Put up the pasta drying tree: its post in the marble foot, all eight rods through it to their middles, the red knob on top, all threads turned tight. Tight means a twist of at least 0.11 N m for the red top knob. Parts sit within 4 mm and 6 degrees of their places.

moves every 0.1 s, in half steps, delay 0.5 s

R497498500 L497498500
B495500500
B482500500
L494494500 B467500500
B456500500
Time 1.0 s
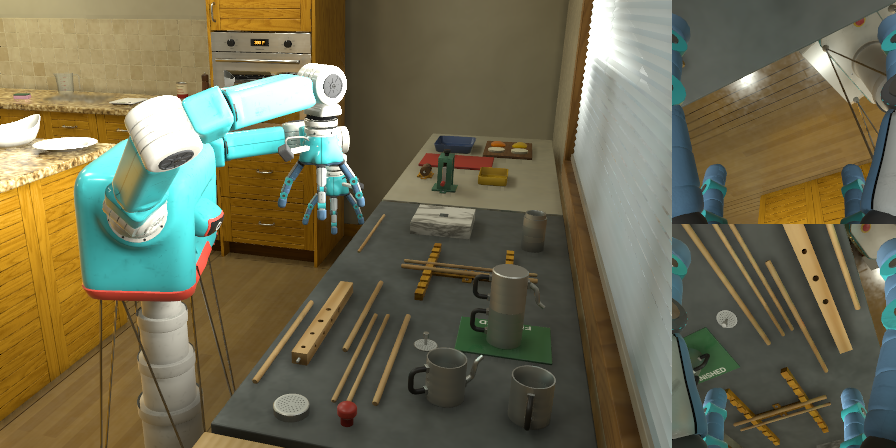C519 R494585532499600500497500600126t500427623i572500623m500572623r428500623e434547494 L499634644499600501503501400126t500573623i573500623m500427623r427500623e474591711

B452500500
B454500500
B461500500
R503498500 B475500500
B490500498
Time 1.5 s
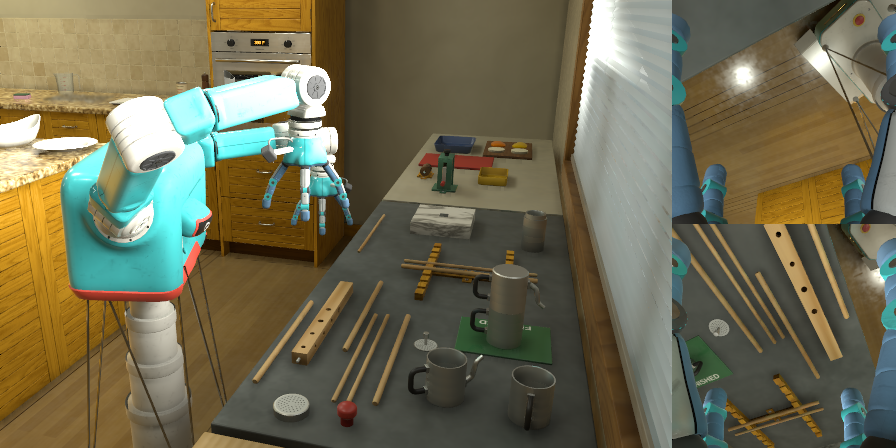C519 R483586532499600500497500600126t500427623i572500623m500572623r428500623e426547494 L489634643499600501503501400126t500573623i573500623m500427623r427500623e466591711

B498500490
B499500477
R493496498 B499500463
R487494498 L492494497 B499498453
B499496443
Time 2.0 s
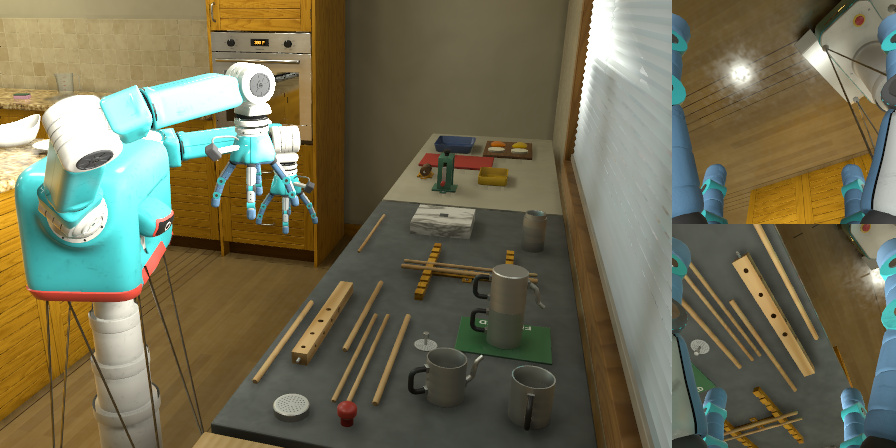C519 R463585531500600500497500600126t500427623i572500623m500572623r428500623e405547493 L469634643500600501503501400126t500573623i573500623m500427623r427500623e445591710

R503500497 B499496433
B499494427
L497496500 B498491428
B498488429
R501500499 L501498499 B498486430
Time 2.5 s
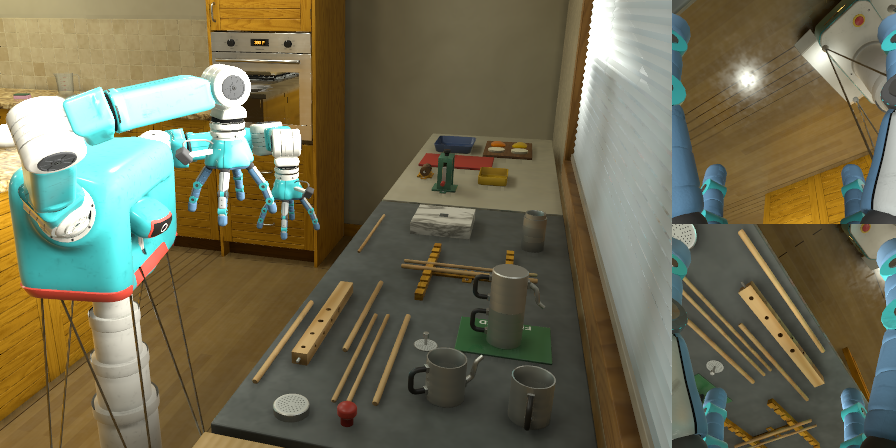C519 R452585521499600500509500600126t500427623i572500623m500572623r428500623e392547491 L471634631500600501491501400126t500573623i573500623m500427623r427500623e453591703

B498483436
B497481446
B498479453
B499477460
B500475474
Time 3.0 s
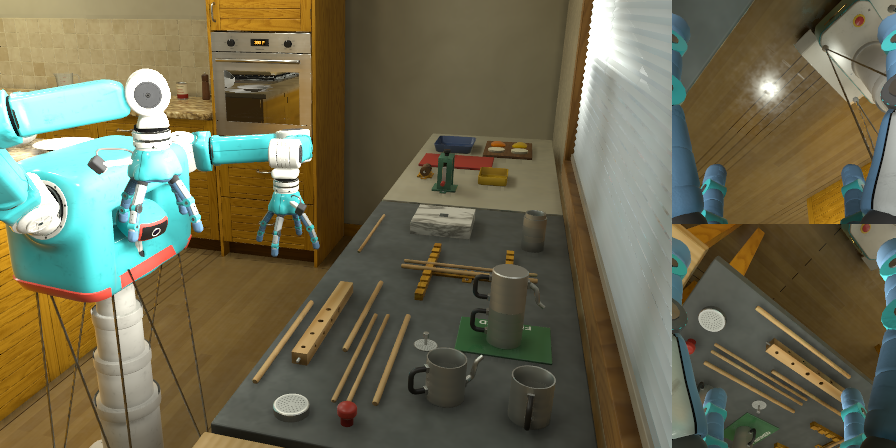C519 R423585502499600500536500593126t500427623i572500623m500572623r428500623e357547489 L471634603500600501464501407126t500573623i573500623m500427623r427500623e472591678

R503498503 L500498503 B501474486
L497496506
hold
hold
hold
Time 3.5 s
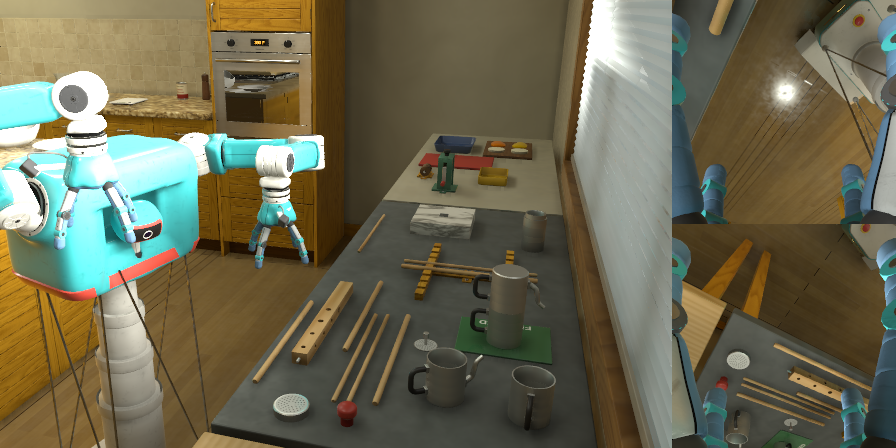C519 R403586495499600501551500586126t500427623i572500623m500572623r428500623e333547495 L468634586500600501449501414126t500573623i573500623m500427623r427500623e482591657

hold
R499496501
hold
hold
hold
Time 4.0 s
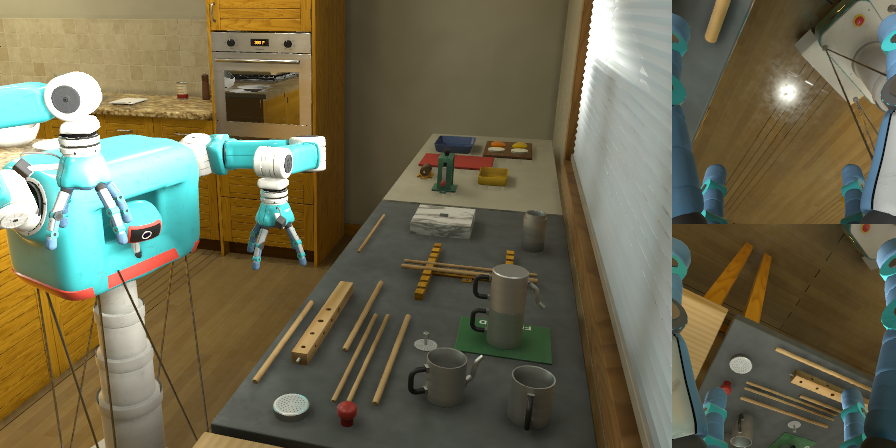C519 R401586495499600500552500585126t500427623i572500623m500572623r428500623e330547496 L467634585500600501447501415126t500573623i573500623m500427623r427500623e482591655

L510500490500506500500t500497500i497500500m500503500r504500500 B500500500
L527504477500514500500t500488500i488500500m500512500r512500500
L536506463499524499500t500488500i488500500m500512500r512500500
R506498500 L558512456499528499500t500490500i489500500m500511500r511500500
R511500500500498500500 L572518448500534500500t500493500i489500500m500511500r511500500
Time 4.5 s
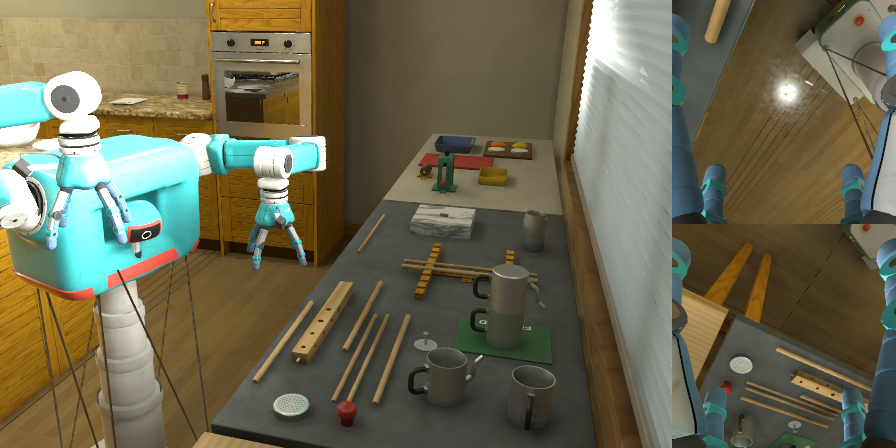C519 R401585495499600500552500585126t500427623i572500623m500572623r428500623e330547496 L467634585500600501447501415126t500573623i573500623m500427623r427500623e483591655

R498496504 L569514442499538499500t500494500i489500500m500511500r511500500
L561516439497538497500t500495500i489500500m500511500r511500500
R492496500500502500500 L557524443499534499500t500495500i489500500m500511500r511500500
L546530456499526499500t500494500i491500500m500509500r505500500
R497498500 L532528473499518499500t500492500i495500500m500505500r505500500
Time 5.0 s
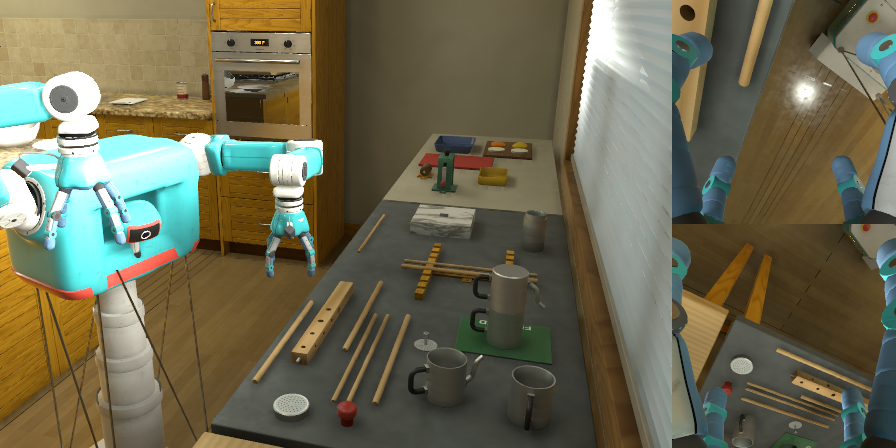C519 R401586495499600500552500585126t500427623i572500623m500572623r428500623e329547497 L478637576500600501432500427106t500560623i559500623m500441623r441500623e481592649

L516522488499510499500t500491500i497500500m500503500r504500500
L504514496t500501499i496500499m500504499r504500499
L501508499t500492499i481500496m500519496r518500497
Lt500499500i498500500m500502500r502500500
Lt500487499i488500498m500512498r513500498
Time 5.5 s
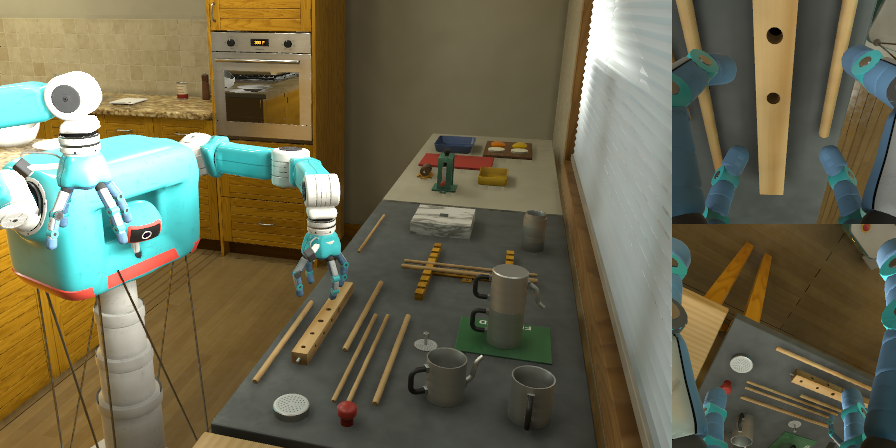C519 R401585495499600500552500585126t500427623i572500623m500572623r428500623e330547496 L493644562500600500413500450082t500551624i544500624m500456624r455500624e473594633

Lt500499500i509500501m500491501r492500501
hold
Li509500501m500491501r491500501
L496496501
L496494501
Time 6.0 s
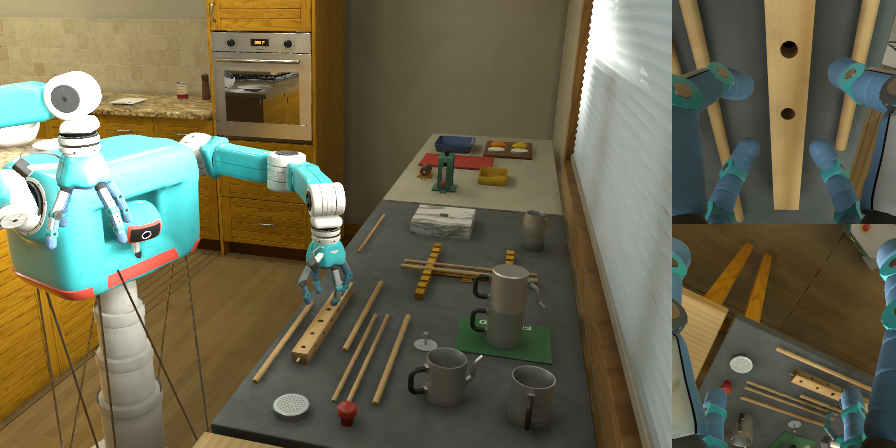C519 R401585495499600500552500585126t500427623i572500623m500572623r428500623e330547496 L495648561500600500412500452064t500543623i534500622m500466622r465500622e471596629

hold
hold
hold
L497508500
L497522500500502500500
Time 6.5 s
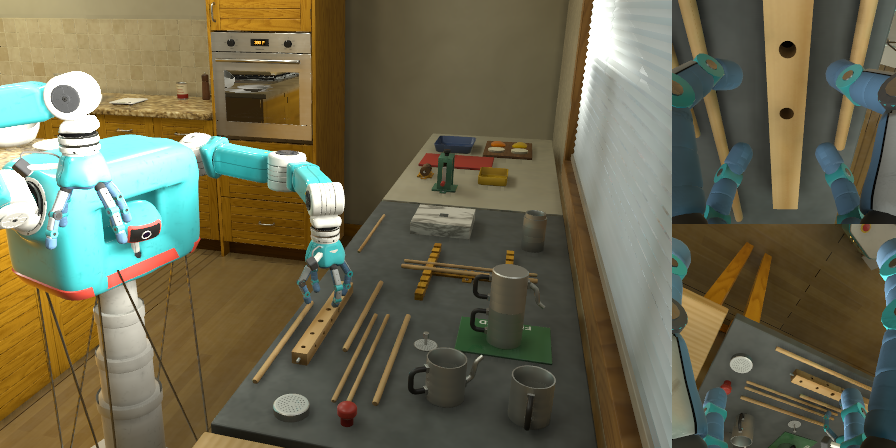C519 R401585495499600500552500585126t500427623i572500623m500572623r428500623e330547496 L495648561500600500412500452069t500541623i541500623m500459623r459500623e471596630

L496534498
L496540498
L497542500501500499500
L497536500
L497524500
L499514501
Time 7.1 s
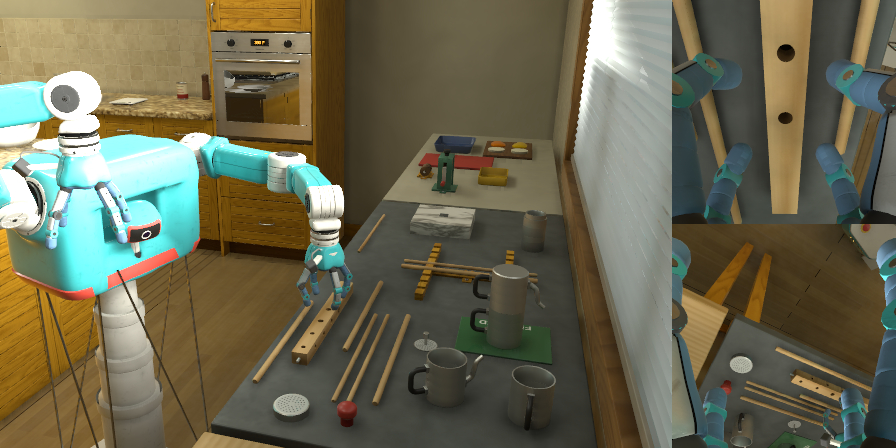C519 R401585495499600500552500585126t500427623i572500623m500572623r428500623e330547496 L494650561500600500412500453069t500542623i541500623m500459623r458500623e471597629

hold
L499500501
Lt500496500i496500500m500504500r504500500
Lt500495500i495500500m500505500r505500500
Lt500495500r505500500
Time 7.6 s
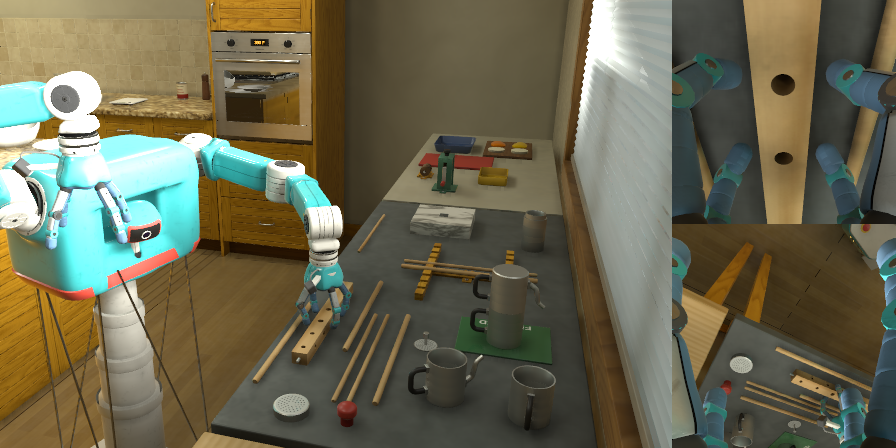C519 R401585495499600500552500585126t500427623i572500623m500572623r428500623e330547496 L494660560500600501412501453069t500542623i541500623m500459623r458500623e470603628

Lt500495500i495500500m500505500r505500500
Lt500495500i495500500m500505500r505500500
Lt500495500i495500500m500505500r505500500
Lt500495500i495500500m500505500r505500500
Lt500495500i495500500m500505500r505500500
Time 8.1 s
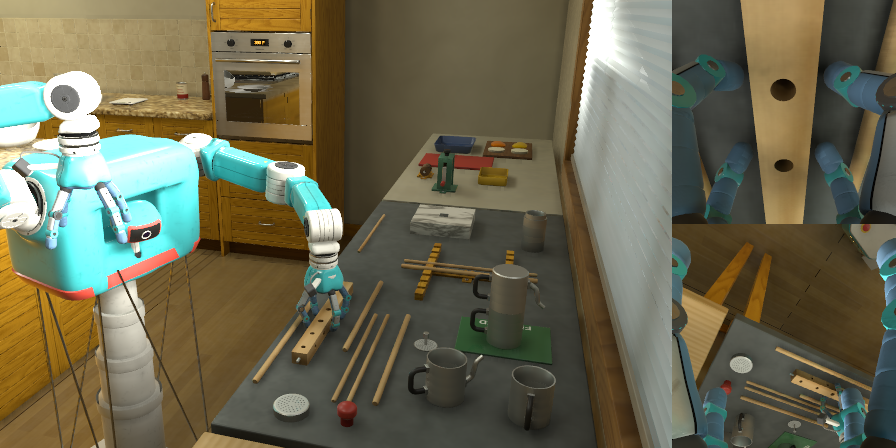C519 R401585495499600500552500585126t500427623i572500623m500572623r428500623e330547496 L494662560500600501412501453065t500539623i539500623m500461623r461500623e470603629

Lt500495500i495500500m500505500r505500500
Lt500501500i500500501m500502500r505500500
Lt500494498i492500497m500508497r508500497
Lt500484493i477500490m500523490r523500490
Lt500474487i464500480m500535481r534500481
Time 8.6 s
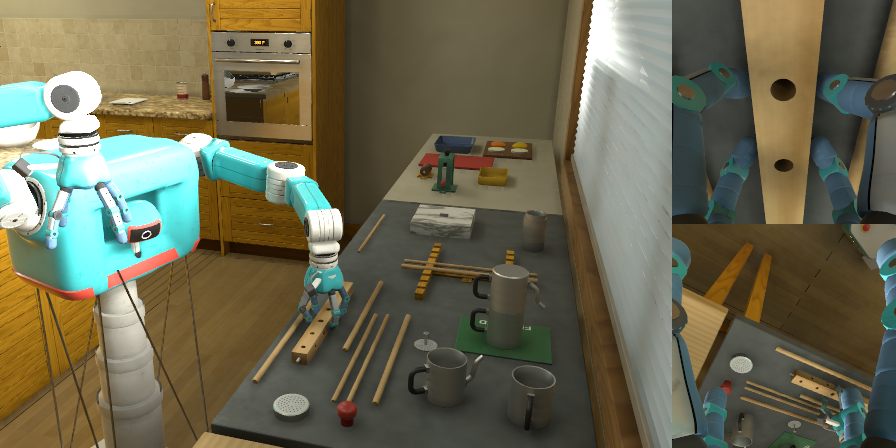C519 R401585495499600500552500585126t500427623i572500623m500572623r428500623e330547496 L494662560500600501412501453051t500532623i532500623m500468623r467500623e470603629

Lt500474486i464500479m500536479r535500479
Lt500475487i465500480m500535480
Lt500476488r534500480
hold
hold
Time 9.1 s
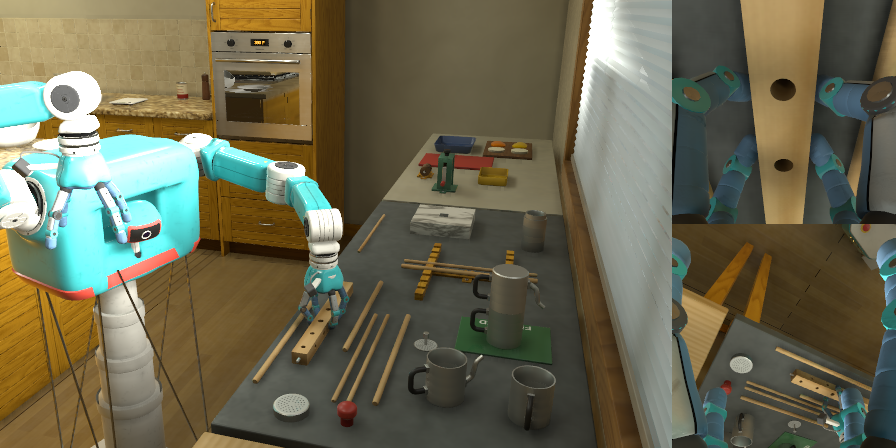C519 R401585495499600500552500585126t500427623i572500623m500572623r428500623e330547496 L494662560500600501412501453044t500528623i529500623m500471622r471500623e470603629

L499482501
L499468501
L500452503
L501442507497500500500
L508438520494496497500
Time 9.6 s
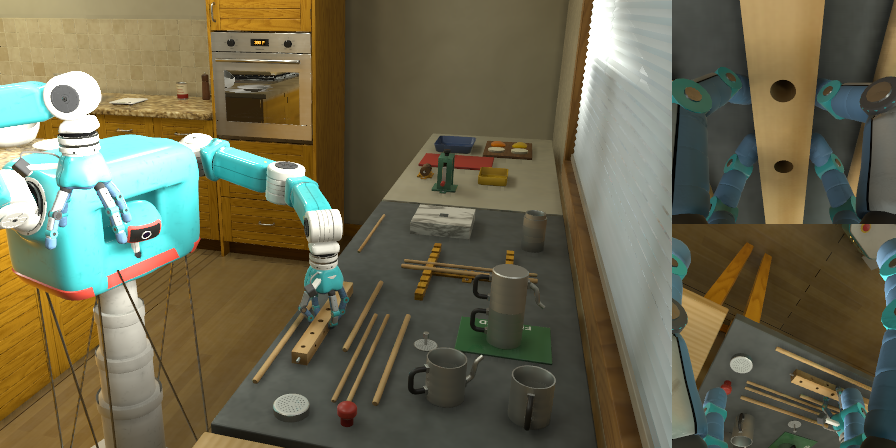C519 R401585495499600500552500585126t500427623i572500623m500572623r428500623e330547496 L494662560500600501412501453041t500527622i528500622m500472622r472500622e470603628

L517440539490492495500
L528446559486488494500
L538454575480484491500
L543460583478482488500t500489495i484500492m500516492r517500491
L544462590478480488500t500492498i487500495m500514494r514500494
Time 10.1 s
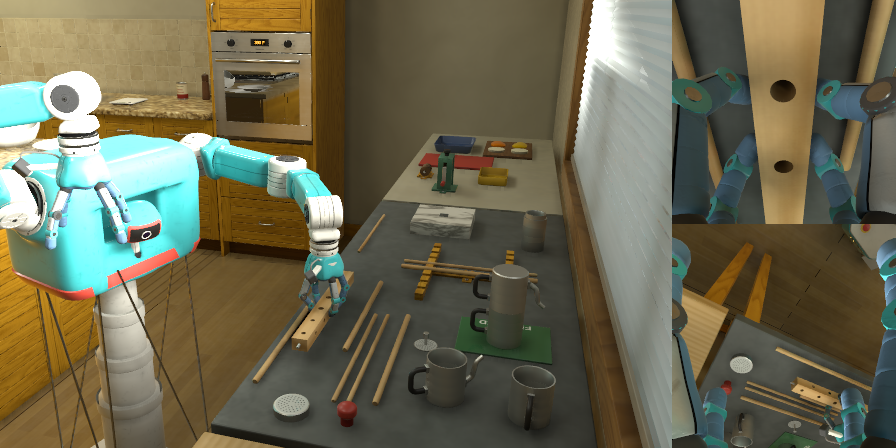C519 R401585495499600500552500585126t500427623i572500623m500572623r428500623e330547496 L494653561500600500412500453041t500527622i528500622m500472622r472500622e471599630

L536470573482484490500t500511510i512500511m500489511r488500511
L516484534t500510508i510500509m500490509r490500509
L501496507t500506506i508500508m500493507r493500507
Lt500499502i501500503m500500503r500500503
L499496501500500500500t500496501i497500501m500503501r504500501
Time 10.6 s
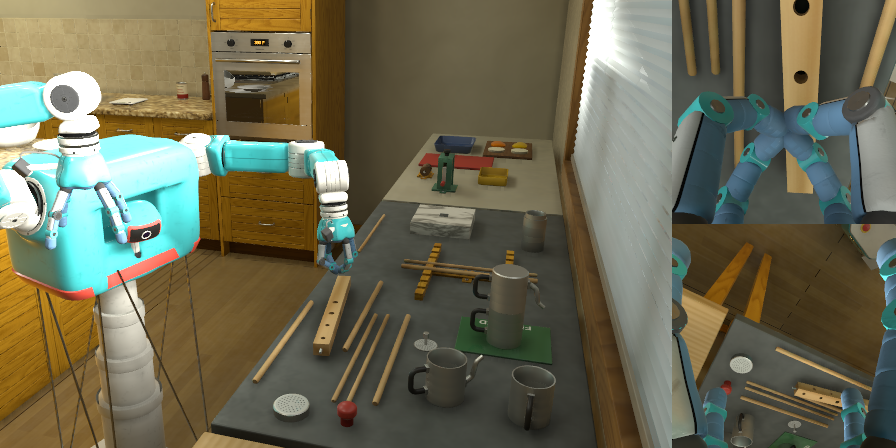C519 R401585495499600500552500585126t500427623i572500623m500572623r428500623e330547496 L504640577509598485418499442001t500508614i506500612m500494612r494500613e483594656

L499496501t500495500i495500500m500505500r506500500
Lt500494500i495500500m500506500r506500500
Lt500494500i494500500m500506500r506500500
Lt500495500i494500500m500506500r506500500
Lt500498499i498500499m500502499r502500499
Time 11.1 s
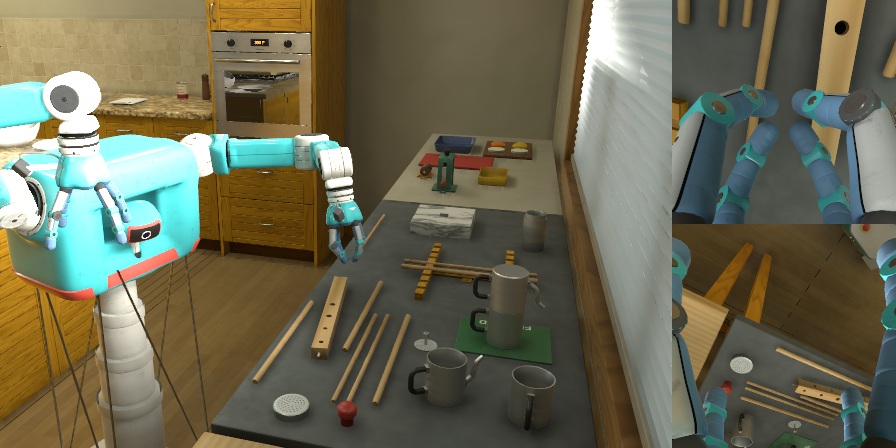C519 R401585495499600500552500585126t500427623i572500623m500572623r428500623e330547496 L509636586515596478423498437017t500516623i514500623m500486623r486500623e485593669

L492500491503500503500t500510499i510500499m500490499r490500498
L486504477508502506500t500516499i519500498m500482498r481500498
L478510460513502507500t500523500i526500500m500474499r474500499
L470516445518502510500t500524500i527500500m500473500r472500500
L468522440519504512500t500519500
